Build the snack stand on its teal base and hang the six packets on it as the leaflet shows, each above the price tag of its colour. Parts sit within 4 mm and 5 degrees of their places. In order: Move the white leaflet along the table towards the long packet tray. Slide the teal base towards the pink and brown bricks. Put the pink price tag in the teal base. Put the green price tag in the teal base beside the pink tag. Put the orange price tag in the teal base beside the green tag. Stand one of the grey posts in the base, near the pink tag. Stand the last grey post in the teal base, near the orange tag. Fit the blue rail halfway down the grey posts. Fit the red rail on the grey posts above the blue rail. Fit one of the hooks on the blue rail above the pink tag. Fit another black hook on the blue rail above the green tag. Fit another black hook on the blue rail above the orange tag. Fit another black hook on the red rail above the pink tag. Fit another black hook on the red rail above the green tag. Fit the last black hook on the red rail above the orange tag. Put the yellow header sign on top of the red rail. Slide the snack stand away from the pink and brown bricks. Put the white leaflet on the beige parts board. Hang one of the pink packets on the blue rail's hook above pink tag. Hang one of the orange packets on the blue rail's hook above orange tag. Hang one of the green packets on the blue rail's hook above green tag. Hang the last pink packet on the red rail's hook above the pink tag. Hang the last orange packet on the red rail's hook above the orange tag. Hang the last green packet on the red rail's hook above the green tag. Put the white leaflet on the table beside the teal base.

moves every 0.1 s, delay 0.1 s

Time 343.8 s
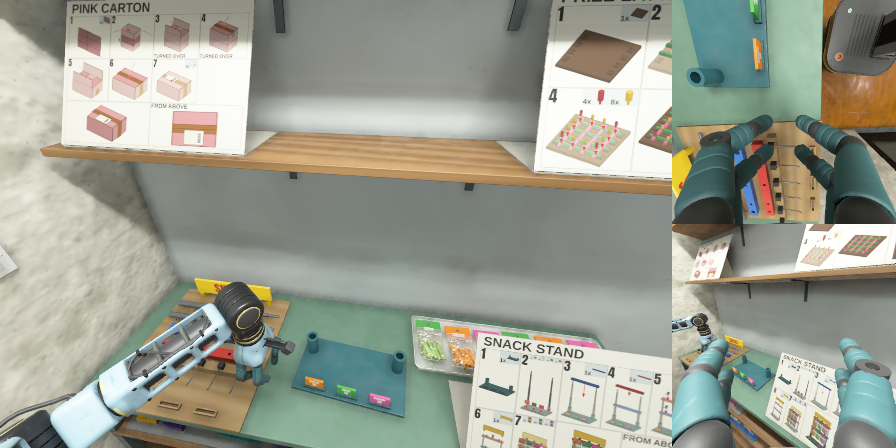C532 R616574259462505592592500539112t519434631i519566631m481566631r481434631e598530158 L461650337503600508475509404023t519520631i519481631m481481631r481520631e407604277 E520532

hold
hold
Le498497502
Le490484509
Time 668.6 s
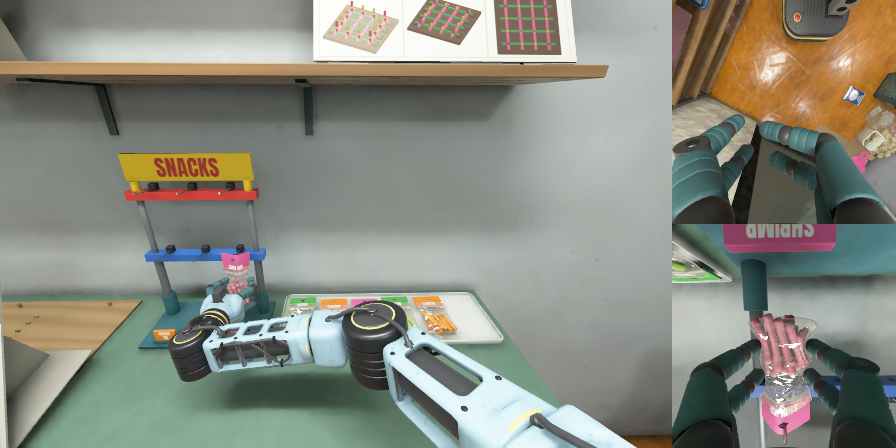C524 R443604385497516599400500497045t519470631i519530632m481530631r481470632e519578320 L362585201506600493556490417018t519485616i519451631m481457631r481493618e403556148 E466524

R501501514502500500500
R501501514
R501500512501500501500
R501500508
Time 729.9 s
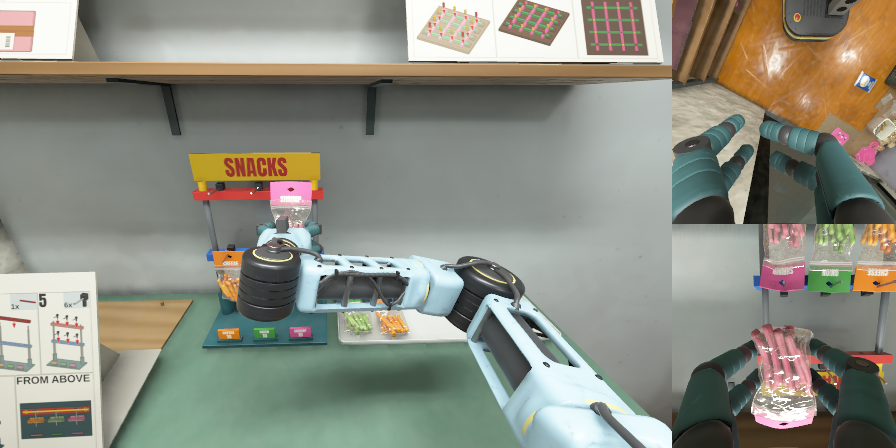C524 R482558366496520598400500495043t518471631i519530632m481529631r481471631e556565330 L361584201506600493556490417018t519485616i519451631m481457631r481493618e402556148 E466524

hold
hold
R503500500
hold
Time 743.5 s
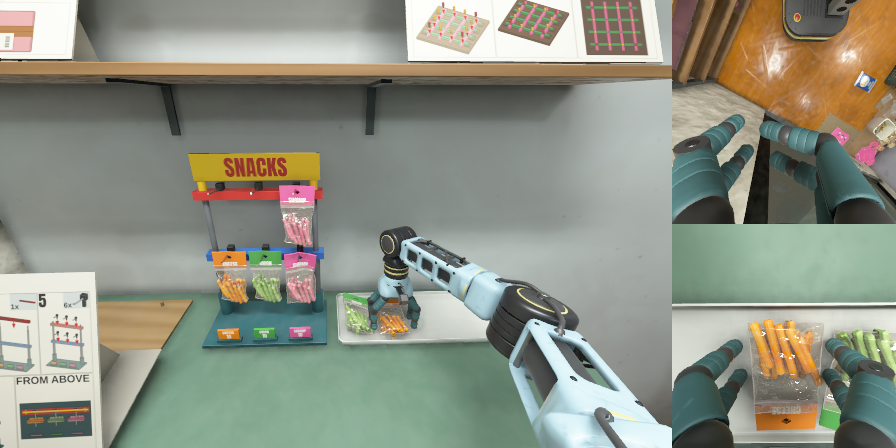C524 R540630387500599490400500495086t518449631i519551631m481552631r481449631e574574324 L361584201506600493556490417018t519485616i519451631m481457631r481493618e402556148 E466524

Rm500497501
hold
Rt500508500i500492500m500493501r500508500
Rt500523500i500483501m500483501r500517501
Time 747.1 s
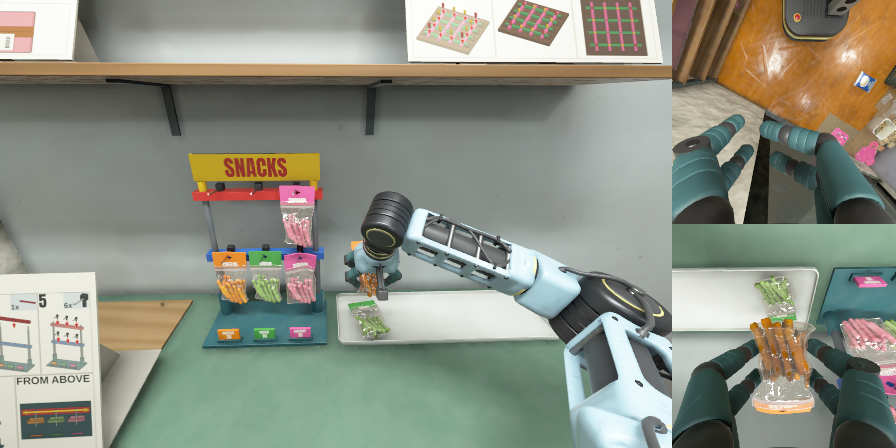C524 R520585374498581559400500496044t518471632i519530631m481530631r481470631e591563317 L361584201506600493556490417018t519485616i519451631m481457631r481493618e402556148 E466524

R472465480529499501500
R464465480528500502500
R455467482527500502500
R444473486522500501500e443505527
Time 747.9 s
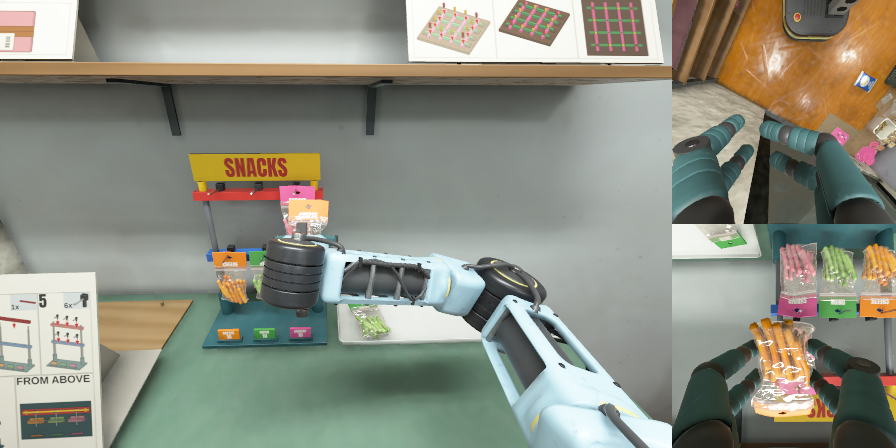C524 R486564363496537593400500496044t518471632i519530631m481530631r481470631e563565329 L361585201506600493556490417018t519485616i519451631m481457631r481493618e402556148 E466524

R431490494509499500500
R432490495509499500500
R433490496508499500500
R440492499507499501500
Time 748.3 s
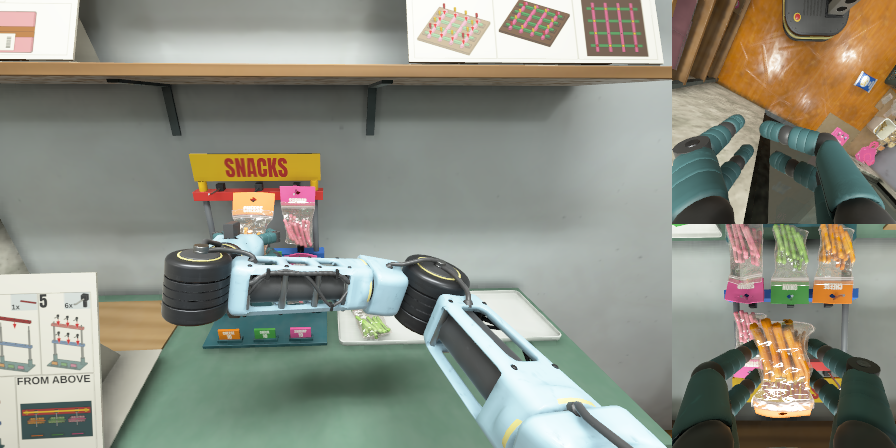C524 R461560362497526596400500497044t518471632i519530631m481530631r481470631e537563329 L362585201506600493556490417018t519485616i519451631m481457631r481493618e403556148 E466524

R448495502
R460498506503498500500
R470500507
R483501506
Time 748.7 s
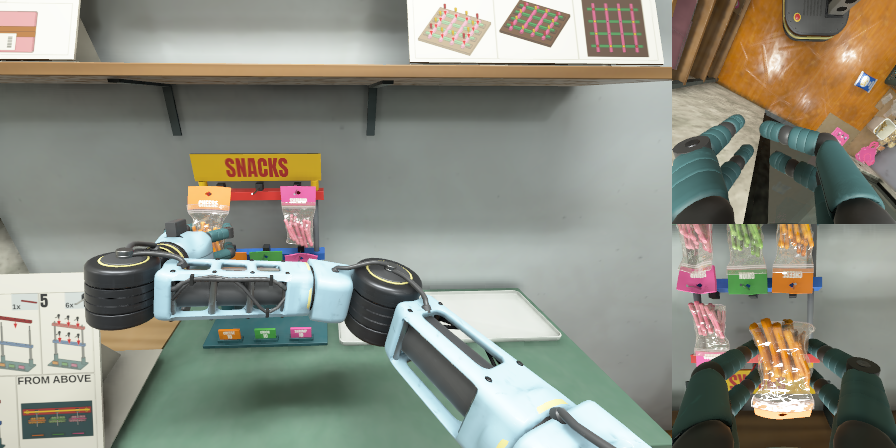C524 R442558362497521598400500497044t518471632i519530631m481530631r481470631e520561323 L362585201506600493556490417018t519485616i519451631m481457631r481493618e403556148 E466524

R494501503500499500500
hold
hold
hold
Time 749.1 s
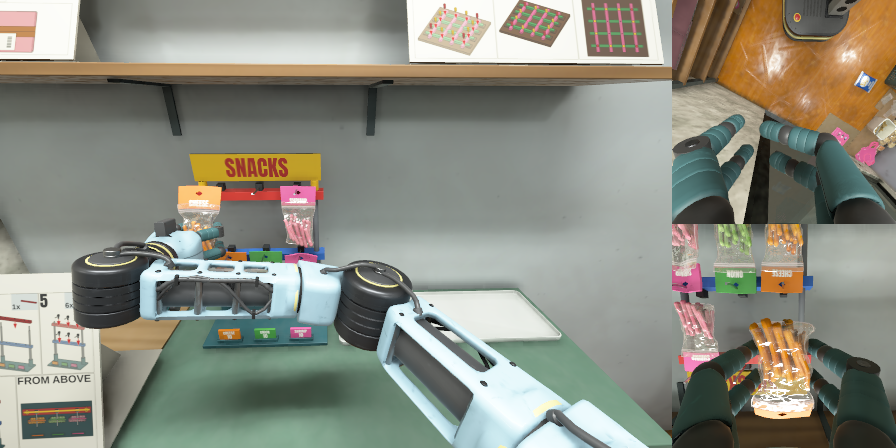C524 R439558363496521598400500496044t518471632i519530631m481530631r481470631e516561321 L362585201506600493556490417018t519485616i519451631m481457631r481493618e403556148 E466524

hold
hold
hold
hold
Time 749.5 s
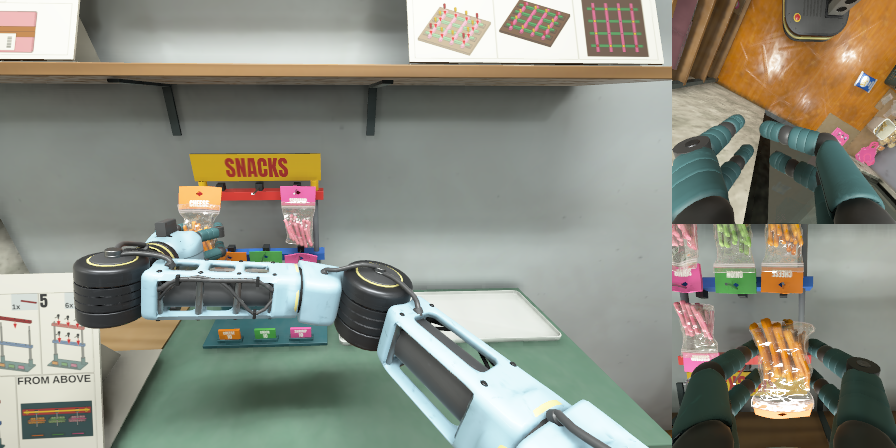C524 R439558363496521598400500495044t518471632i519530631m481530631r481470631e516561321 L362585201506600493556490417018t519485616i519451631m481457631r481493618e403556148 E466524

R503500501
hold
hold
hold
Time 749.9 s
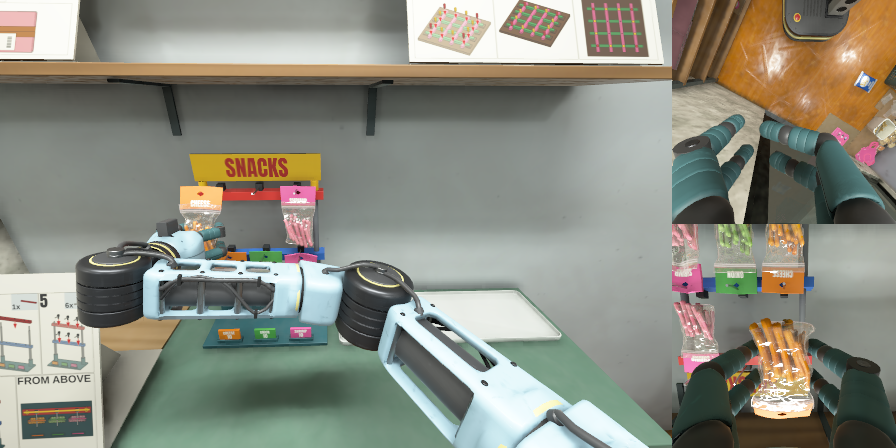C524 R439558364496521598400500495044t518471632i519530631m481530631r481470631e516561321 L362585201506600493556490417018t519485616i519451631m481457631r481493618e403556148 E466524

hold
hold
hold
hold
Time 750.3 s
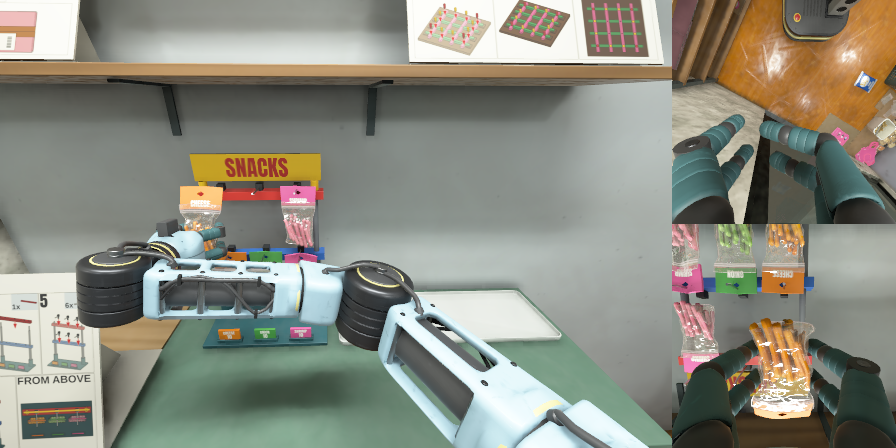C524 R439558364496521598400500495044t518471632i519530631m481530631r481470631e516561321 L362585201506600493556490417018t519485616i519451631m481457631r481493618e403556148 E466524

hold
hold
hold
hold
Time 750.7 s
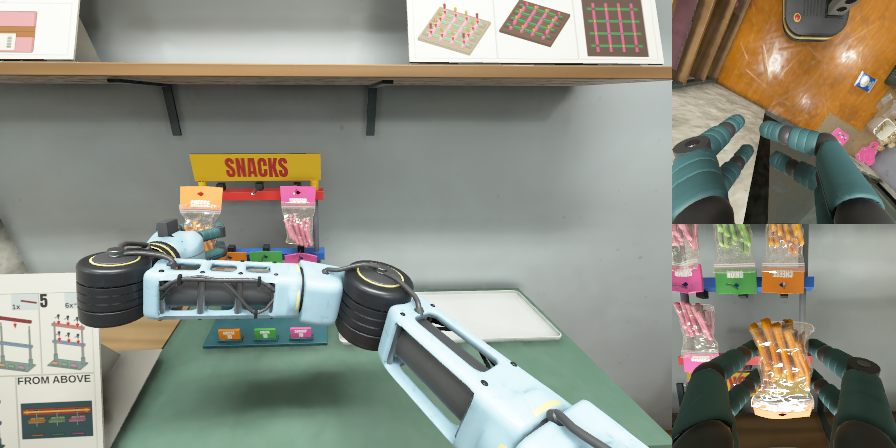C524 R439558364496521598400500495044t518471632i519530631m481530631r481470631e516561321 L362585201506600493556490417018t519485616i519451631m481457631r481493618e403556148 E466524

hold
hold
hold
hold
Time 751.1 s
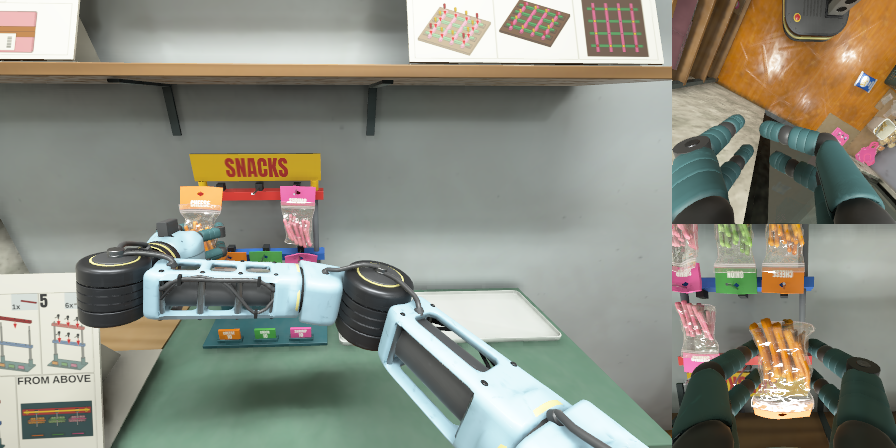C524 R439558364496521598400500495044t518471632i519530631m481530631r481470631e516561321 L362585201506600493556490417018t519485616i519451631m481457631r481493618e403556148 E466524

hold
hold
hold
R502501506
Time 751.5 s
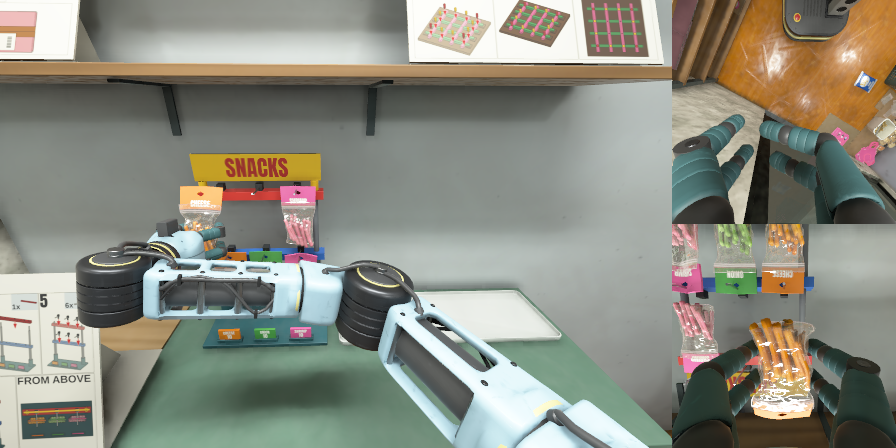C524 R439558364496521598400500495044t518471632i519530631m481530631r481470631e516561321 L362585201506600493556490417018t519485616i519451631m481457631r481493618e403556148 E466524

R502503513
R502505517e502499502
R502505516
R502503512
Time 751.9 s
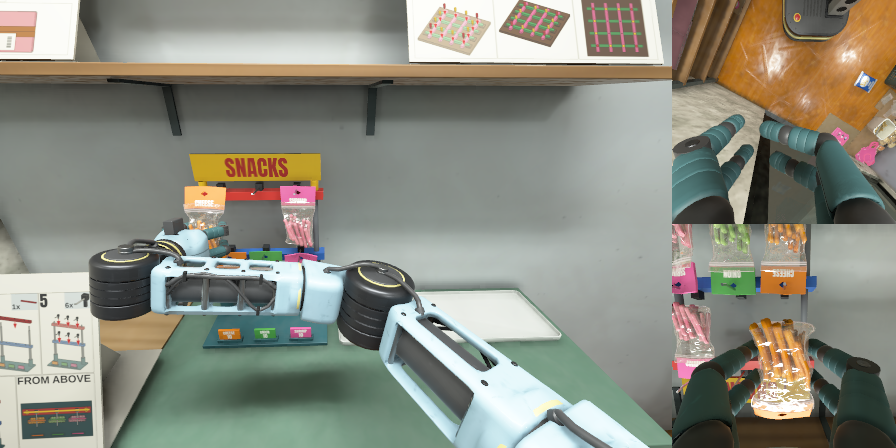C524 R439560368496521598400500496044t518471632i519530631m481530631r481470631e517561321 L362585201506600493556490417018t519485616i519451631m481457631r481493618e403556148 E466524

R502502508
R500502507
R499502507
R497503509
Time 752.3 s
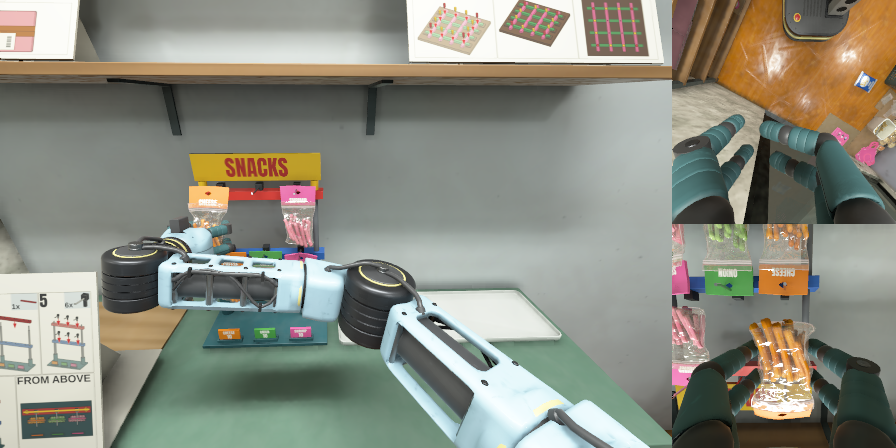C524 R439561372496521598400500496044t518471632i519530631m481530631r481470631e517561321 L362585201506600493556490417018t519485616i519451631m481457631r481493618e403556148 E466524

R497503510
R498504511502500500500
R500505512503500500500
R502505513503500501500
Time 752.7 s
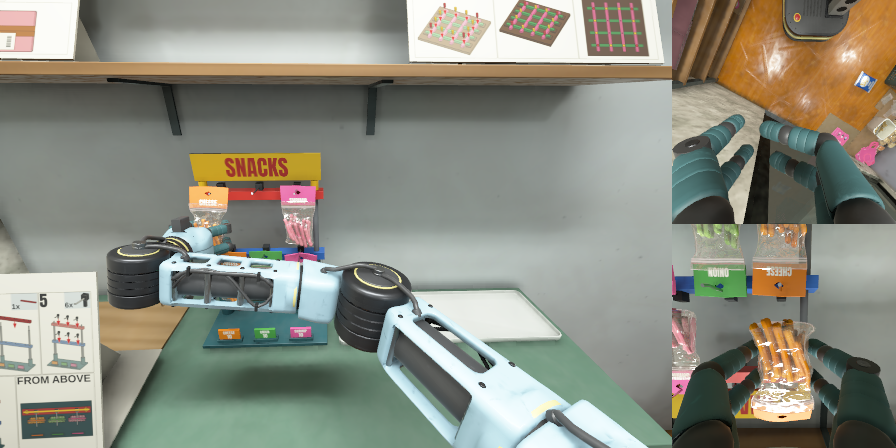C524 R437562376496520598400500496044t518471632i519530631m481530631r481470631e516561320 L362585201506600493556490417018t519485616i519451631m481457631r481493618e403556148 E466524

R502504514503500501500
R502503514
R501502514502500500500
R501501515502499500500
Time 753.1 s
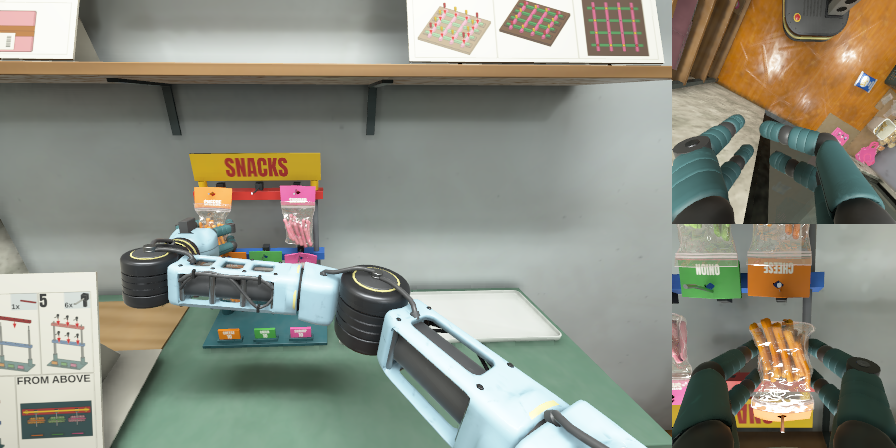C524 R437564381496517599400500496044t518471632i519530631m481530631r481470631e516563320 L362585201506600493556490417018t519485616i519451631m481457631r481493618e403556148 E466524

R502501515502499500500
R502501514
R502501513502500500500
R501500508
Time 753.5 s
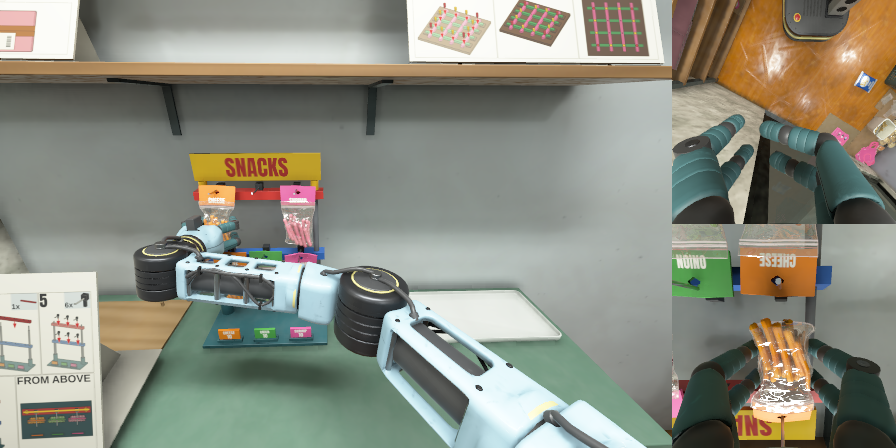C524 R437565387496515599400500496044t518471632i519530631m481530631r481470631e515563320 L362585201506600493556490417018t519485616i519451631m481457631r481493618e403556148 E466524

hold
hold
R502499500
hold
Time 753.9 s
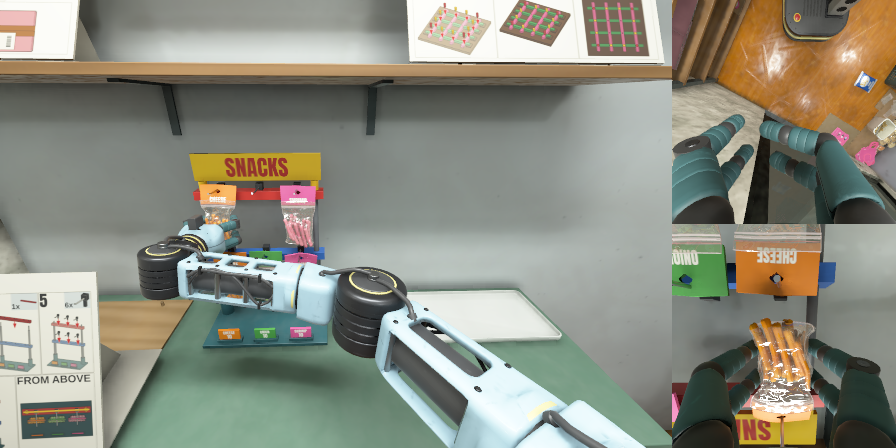C524 R437565388496513599400500496044t518471632i519530631m481530631r481470631e515563320 L362585201506600493556490417018t519485616i519451631m481457631r481493618e403556148 E466524

hold
hold
hold
hold
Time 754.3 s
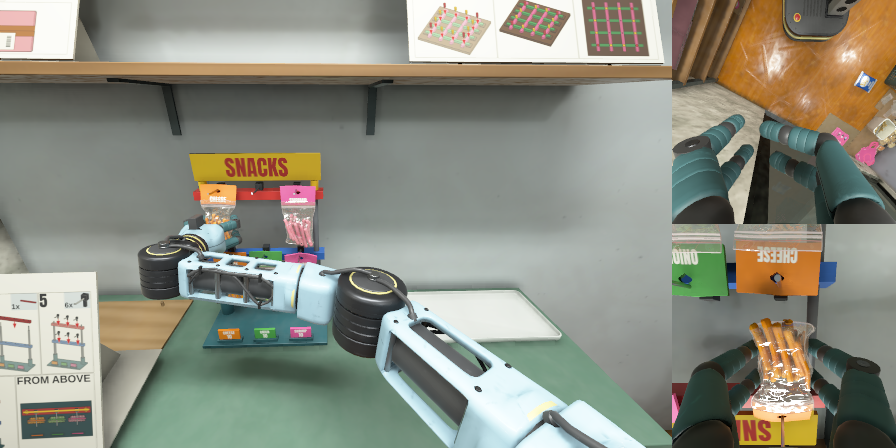C524 R437565388496513599400500496044t518471632i519530631m481530631r481470631e515563320 L362585201506600493556490417018t519485616i519451631m481457631r481493618e403556148 E466524

hold
Rt500492500i500510500m500510500r500490500
Rt500485500i500514500m500514500r500486500
hold
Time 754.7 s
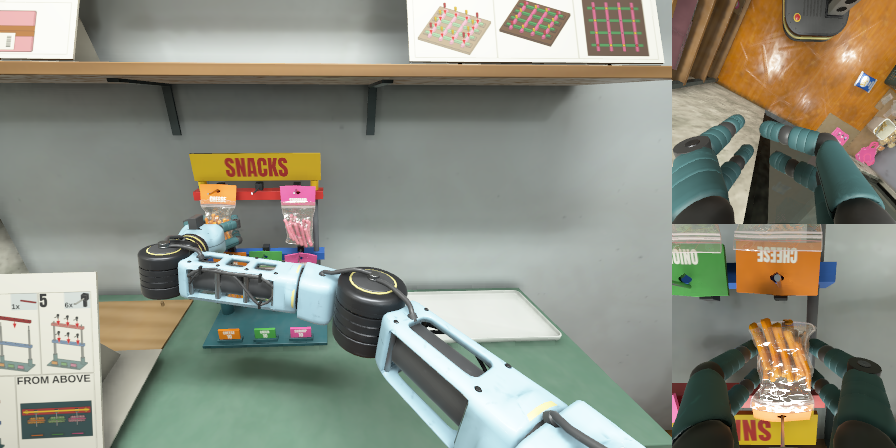C524 R437565388496513599400500496051t518467632i519534631m481534631r481466632e515563320 L362585201506600493556490417018t519485616i519451631m481457631r481493618e403556148 E466524

hold
hold
hold
hold
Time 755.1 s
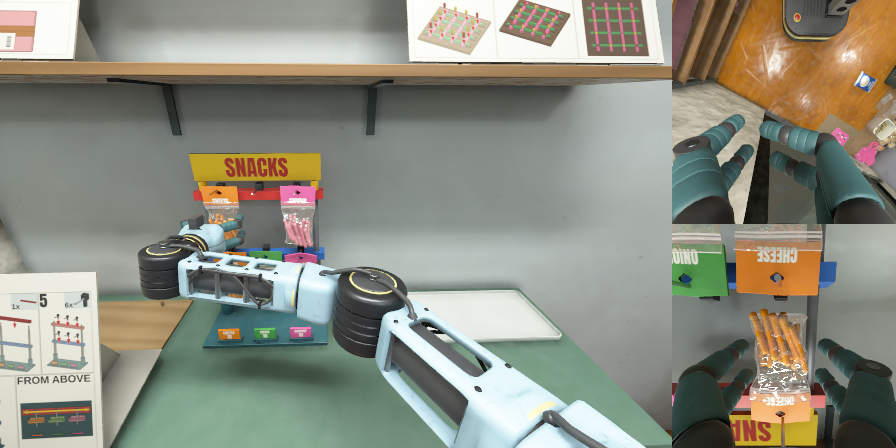C524 R437565388496513599400500496072t518456632i519543631m481544631r481457632e515563320 L362585201506600493556490417018t519485616i519451631m481457631r481493618e403556148 E466524

hold
hold
hold
hold
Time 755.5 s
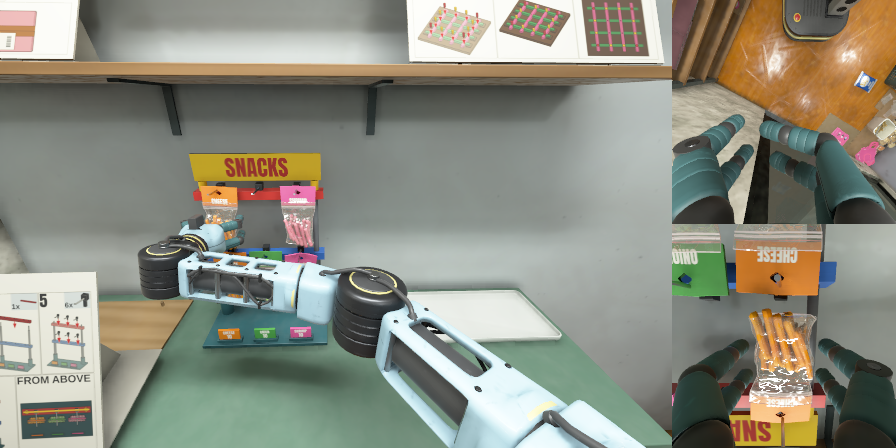C524 R437565388496513599400500496072t518456632i519544631m481544631r481456631e515563320 L362585201506600493556490417018t519485616i519451631m481457631r481493618e403556148 E466524

hold
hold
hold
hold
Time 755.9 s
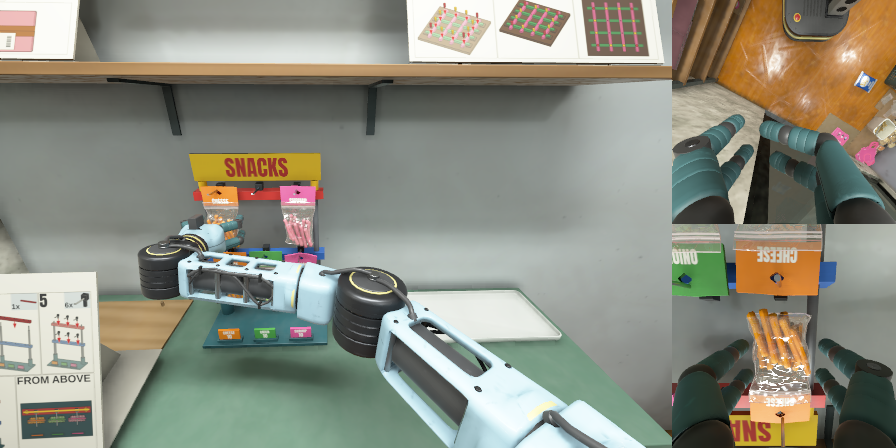C524 R437565388496513599400500496072t518456632i519544631m481544631r481456631e515563320 L362585201506600493556490417018t519485616i519451631m481457631r481493618e403556148 E466524

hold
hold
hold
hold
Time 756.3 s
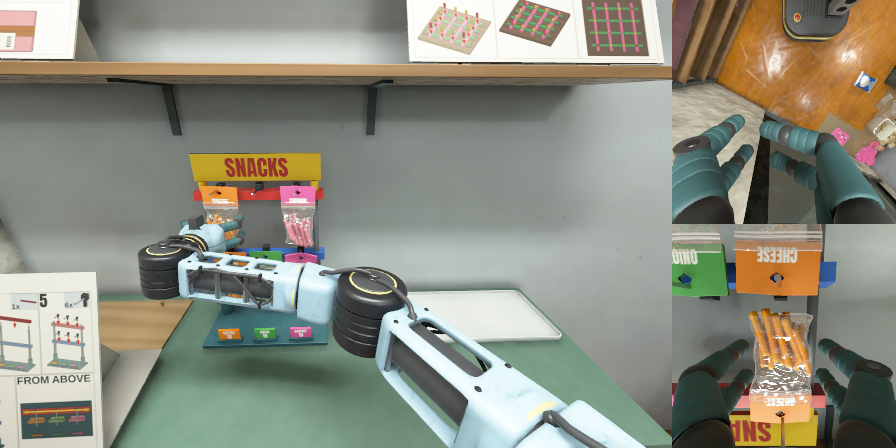C524 R437565388496513599400500496072t518456632i519544631m481544631r481456631e515563320 L362585201506600493556490417018t519485616i519451631m481457631r481493618e403556148 E466524

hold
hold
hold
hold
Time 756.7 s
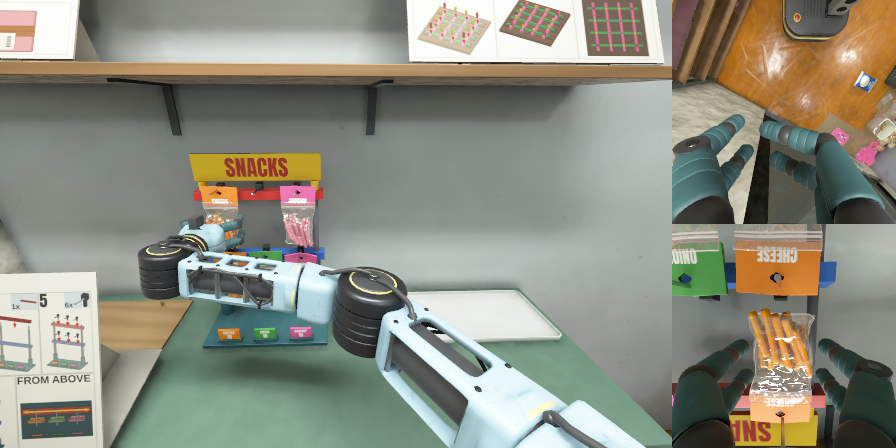C524 R437565388496513599400500496072t518456632i519544631m481544631r481456631e515563320 L362585201506600493556490417018t519485616i519451631m481457631r481493618e403556148 E466524

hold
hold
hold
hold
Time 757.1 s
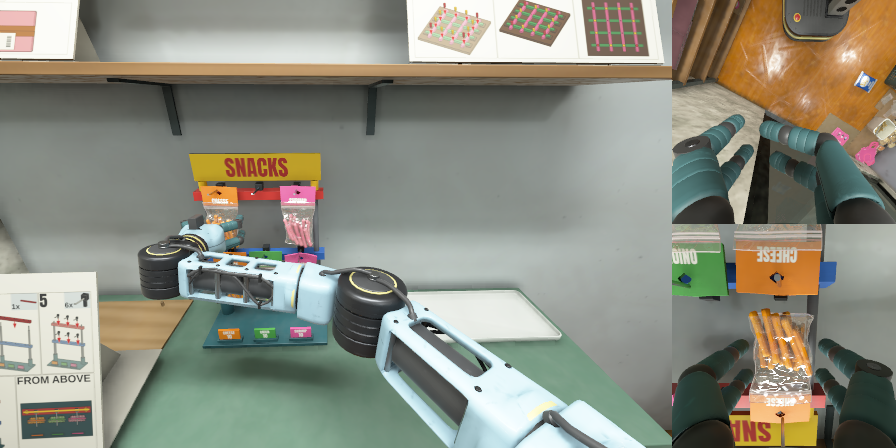C524 R437565388496513599400500496072t518456632i519544631m481544631r481456631e515563320 L362585201506600493556490417018t519485616i519451631m481457631r481493618e403556148 E466524

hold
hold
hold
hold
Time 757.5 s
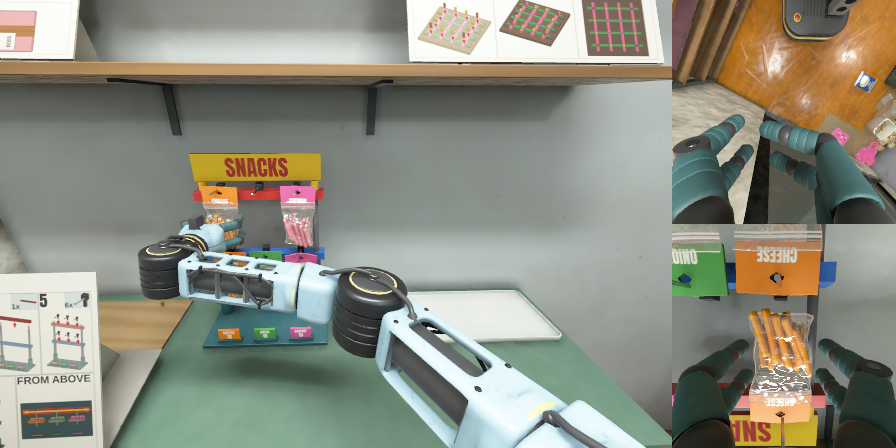C524 R437565388496513599400500496072t518456632i519544631m481544631r481456631e515563320 L362585201506600493556490417018t519485616i519451631m481457631r481493618e403556148 E466524

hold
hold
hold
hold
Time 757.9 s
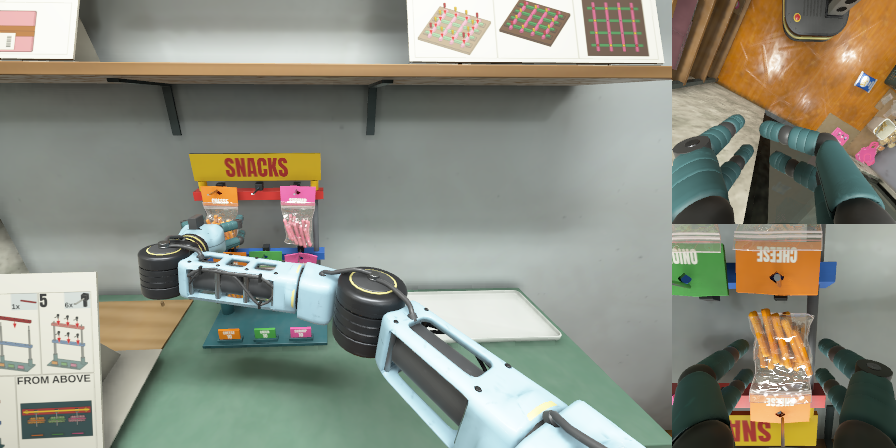C524 R437565388496513599400500496072t518456632i519544631m481544631r481456631e515563320 L362585201506600493556490417018t519485616i519451631m481457631r481493618e403556148 E466524

R502498488t500504500i500495500m500496500r500504500
R504497475499500500500
R511500464495500500500m500495500
R522505461490500500500i500497500r500503500e518501510
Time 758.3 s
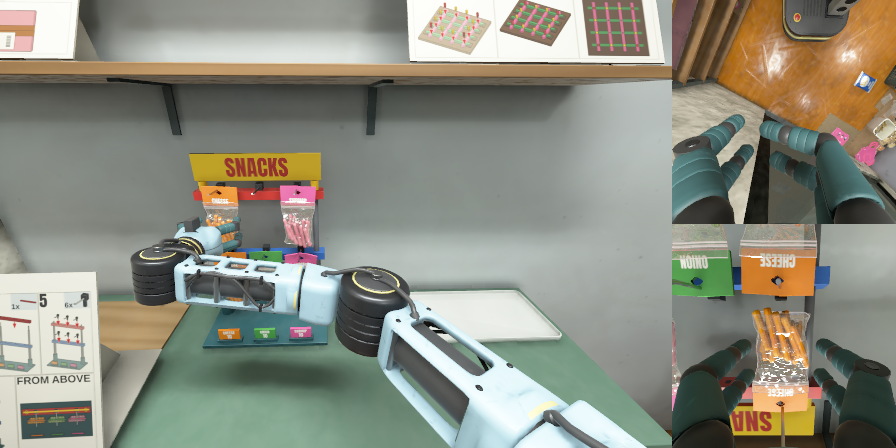C524 R438564383495514599400500495066t518459632i519540631m481541631r481459631e516563320 L362585201506600493556490417018t519485616i519451631m481457631r481493618e403556148 E466524

R538515464481501500500t500509499i500486499m500485499r500514499e530503514
R552524470473501499500t500503500i500495500m500495500r500505500
R560530475468501499500t500510499i500486498m500486498r500514498
R563532478466501498500t500497500i500506500m500506500r500494500
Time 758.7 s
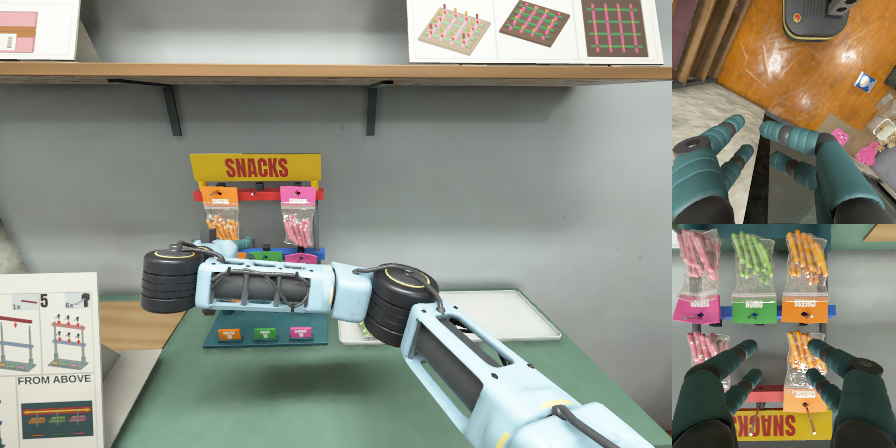C524 R451571370495538592400499495052t518464631i519532631m481532631r481467631e527565326 L362585201506600493556490417018t519485616i519451631m481457631r481493618e403556148 E466524

R564533483465502498500r500494500
R565534490465502498500
R565534501464502498500
R564535511464501498500e551501499
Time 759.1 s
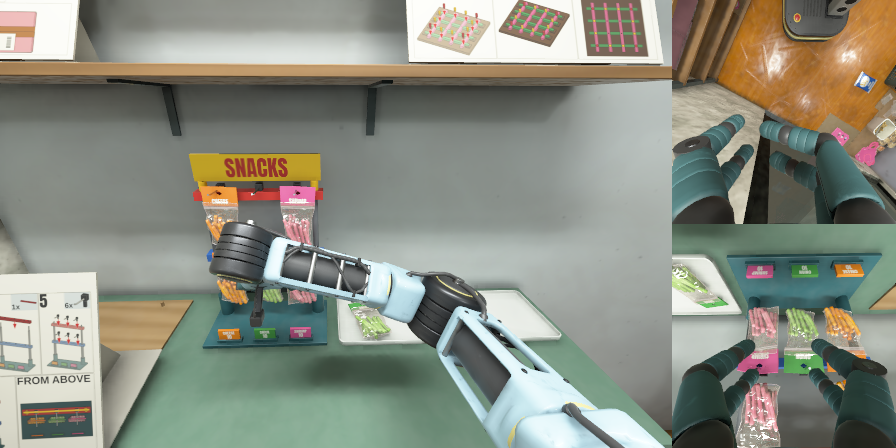C524 R474584365497572569400499495059t518462631i519537631m481537631r481463631e545571329 L362585201506600493556490417018t519485616i519451631m481457631r481493618e403556148 E466524

R562534523465501498500e547496497
R561533531466501499500
R559532537466501499500
R557532540468501499500
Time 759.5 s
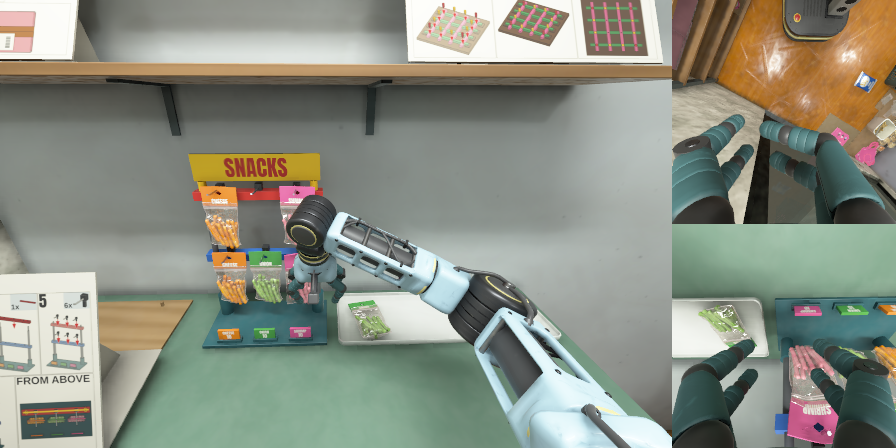C524 R495597373499595532400500496060t518462631i519538631m481538631r481462631e561572328 L361585201506600493556490417018t519485616i519451631m481457631r481493618e402556148 E466524

R553533540470501499500
R548533535474500499500
R534533523482500500500
R520530512491500499500
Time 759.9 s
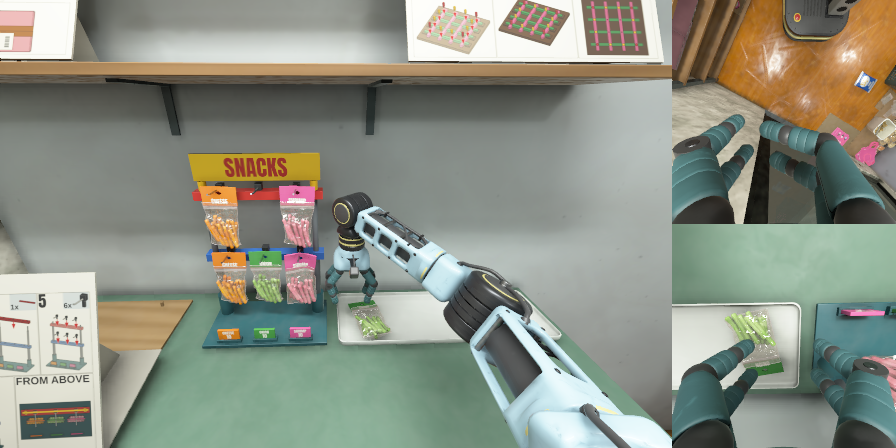C524 R513609386500600495400500496060t518462631i519538631m481538631r481462631e559571328 L361584201506600493556490417018t519485616i519451631m481457631r481493618e402556148 E466524

R509520505
R504509501500500499500
hold
hold
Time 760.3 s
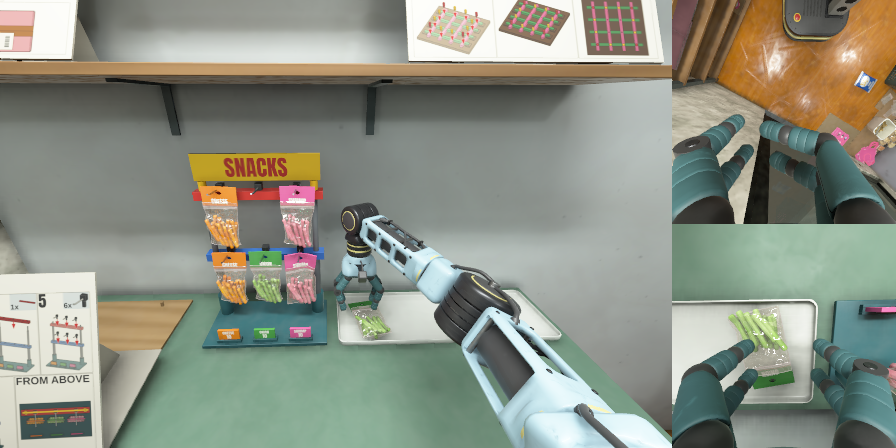C524 R517616388501599490400500496060t518462631i519538631m481538631r481462631e556572329 L362584201506600493556490417018t519485616i519451631m481457631r481493618e402556148 E466524

hold
hold
hold
hold
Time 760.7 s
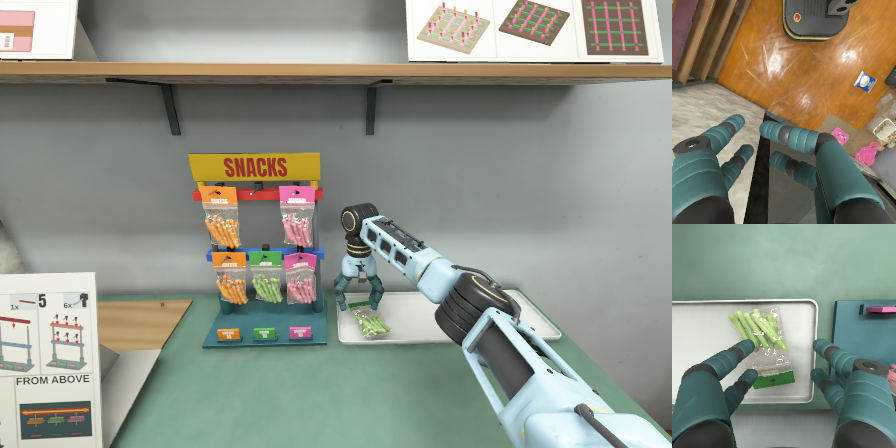C524 R517616388501599490400500497060t518462631i519538631m481538631r481462631e556572329 L362584201506600493556490417018t519485616i519451631m481457631r481493618e402556148 E466524

hold
R500499499
hold
hold
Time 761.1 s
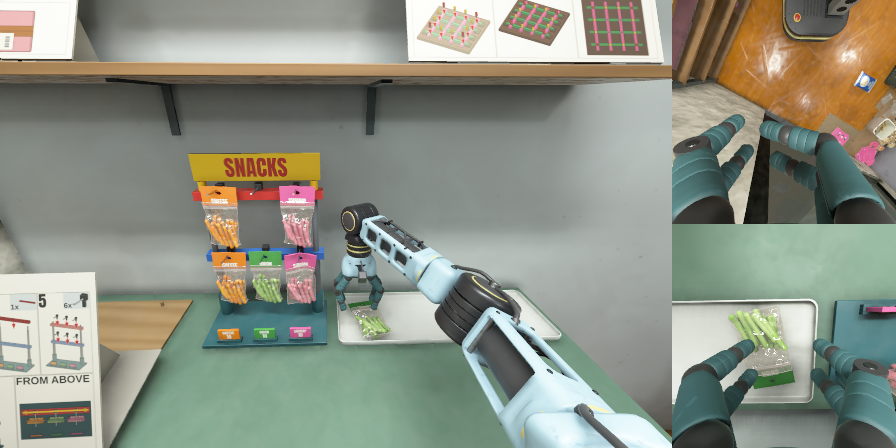C524 R517616388501599490400500497060t518462631i519538631m481538631r481462631e556572329 L362584201506600493556490417018t519485616i519451631m481457631r481493618e402556148 E466524

hold
hold
hold
hold
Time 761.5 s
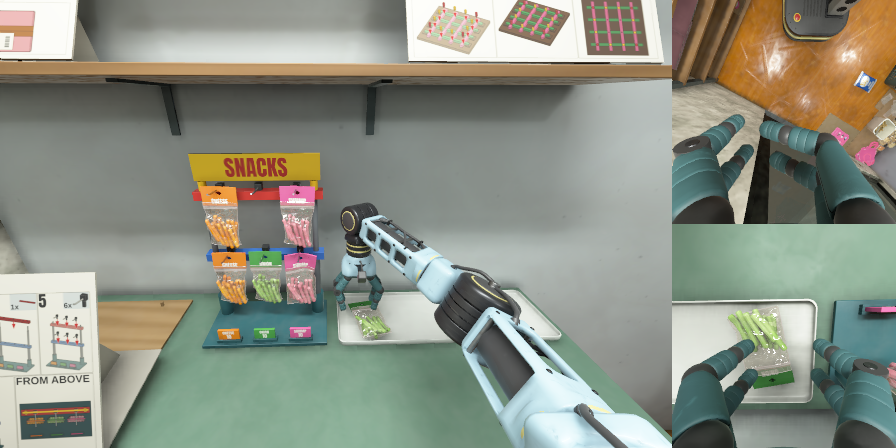C524 R517616388501599490400500497060t518462631i519538631m481538631r481462631e556572329 L362584201506600493556490417018t519485616i519451631m481457631r481493618e402556148 E466524

hold
hold
hold
hold
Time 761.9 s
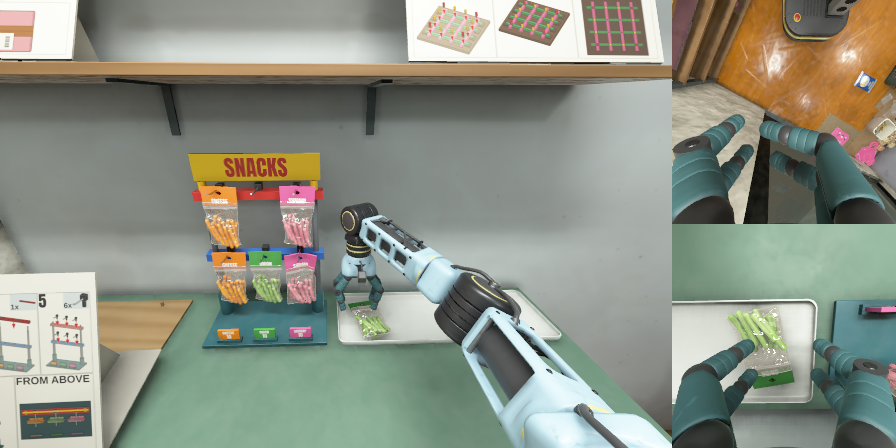C524 R517616388501599490400500497060t518462631i519538631m481538631r481462631e556572329 L362584201506600493556490417018t519485616i519451631m481457631r481493618e402556148 E466524

hold
R510499495500495500500t500488500i500512500m500512500r500488500
R519499491500490500500t500484500i500516500m500516500r500484500
R525499489500487501500
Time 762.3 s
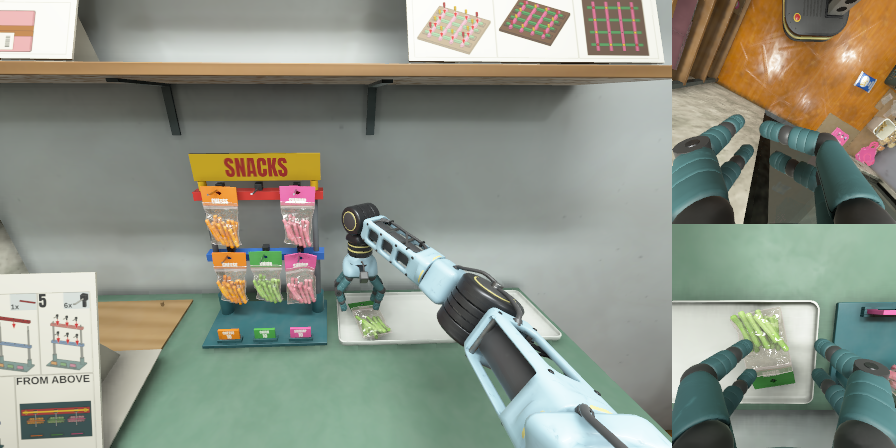C524 R518616387501600490400501493070t518457631i519542631m481542631r481458631e557572328 L362585201506600493556490417018t519485616i519451631m481457631r481493618e403556148 E466524

R524499489500488501500
R516499493500492501500
R507499496499496500500
hold
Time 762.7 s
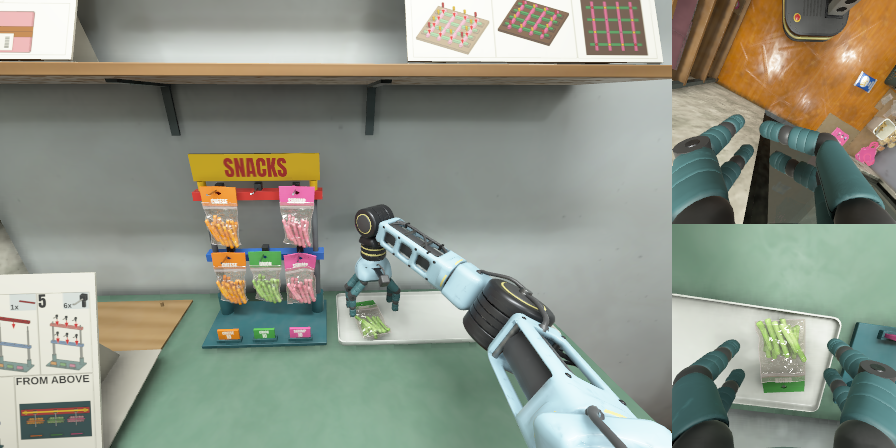C524 R525616384501600491402500480091t518446631i519553631m481553631r481447631e566573327 L361584201506600493556490417018t519485616i519451631m481457631r481493618e402556148 E466524

hold
hold
hold
hold
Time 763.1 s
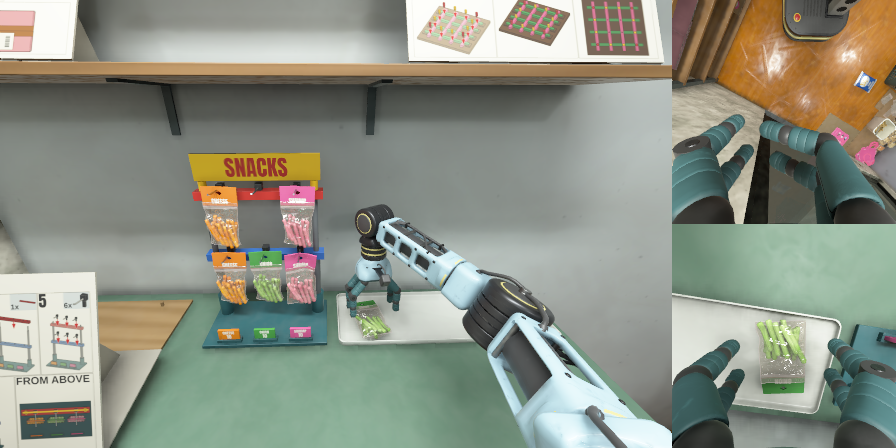C524 R525616384502599490402500480092t518446631i519554631m481554631r481446631e567573327 L361584201506600493556490417018t519485616i519451631m481457631r481493618e402556148 E466524

hold
R501500500
hold
hold
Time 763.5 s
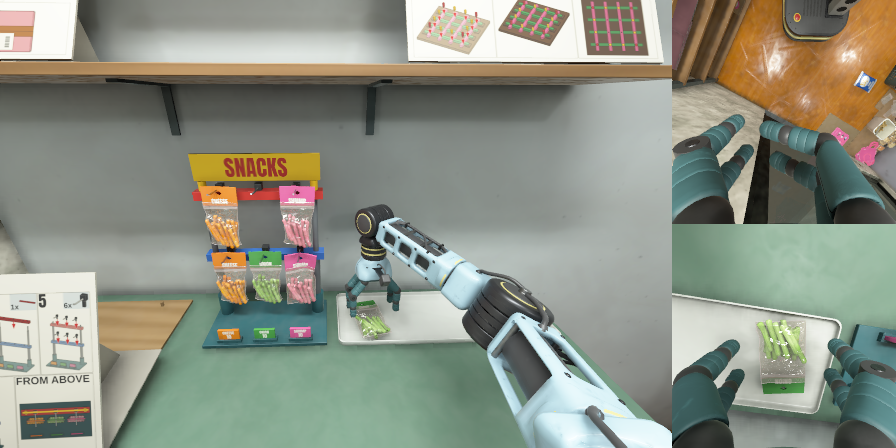C524 R525616384502599490402500480092t518446631i519554631m481554631r481446631e567573327 L361584201506600493556490417018t519485616i519451631m481457631r481493618e402556148 E466524

R501508499
R502517500
R502524500
R502525500
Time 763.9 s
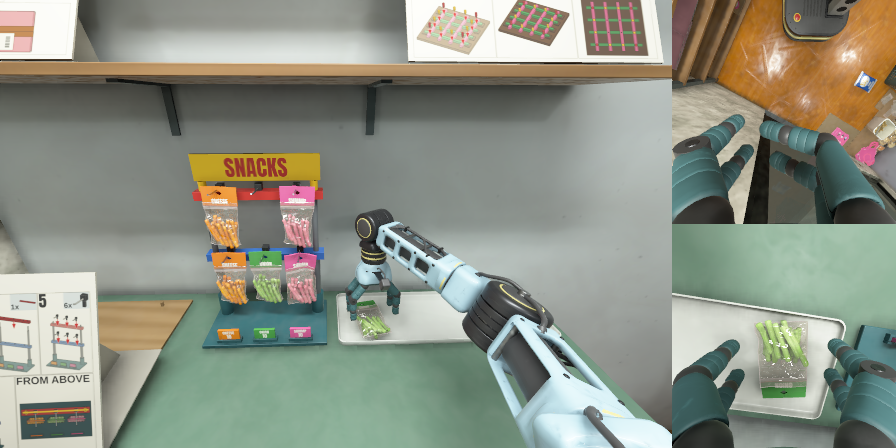C524 R526619384502599490402500480092t518446631i519554631m481554631r481446631e567574326 L361584201506600493556490417018t519485616i519451631m481457631r481493618e402556148 E466524

R501523500
R501520499
R501517499
R501514499
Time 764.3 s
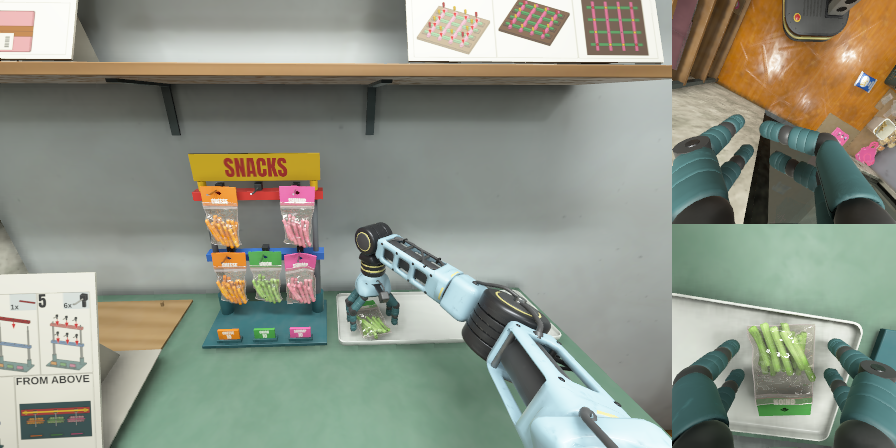C524 R526628384502599490402500480092t518446631i519554631m481554631r481446631e566577326 L361584201506600493556490417018t519485616i519451631m481457631r481493618e402556148 E466524

R501509500
hold
hold
R501499499
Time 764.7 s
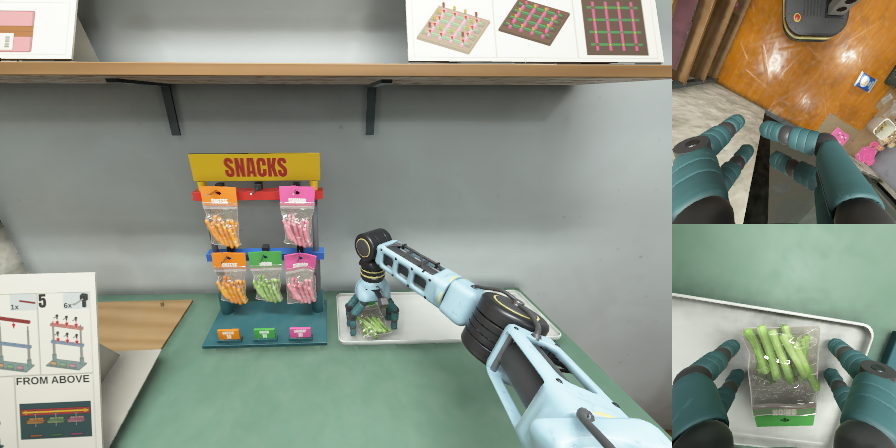C524 R526631384502599490402500480092t518446631i519554631m481554631r481446631e566579325 L361584201506600493556490417018t519485616i519451631m481457631r481493618e402556148 E466524

hold
hold
hold
hold
